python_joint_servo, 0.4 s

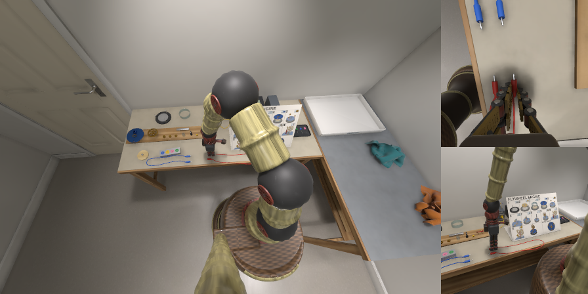R joints -26 21 38 101 1 20 -60, 460 213 20, 0 0 -100, 100 -8 0, 10. Torso joints 255. Base. Camera 40 189 926, 45 -4 -89, -8 -100 0
arm.servo_j([-0.457, 0.367, 0.663, 1.762, 0.013, 0.341, -1.047])
arm.gripper.move(0.010)
torso.move(0.255)
base.move(0.000, 0.000, 0.000)

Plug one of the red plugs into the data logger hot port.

arm.servo_j([-0.456, 0.297, 0.634, 1.799, 0.011, 0.403, -1.046])
arm.gripper.move(0.000)
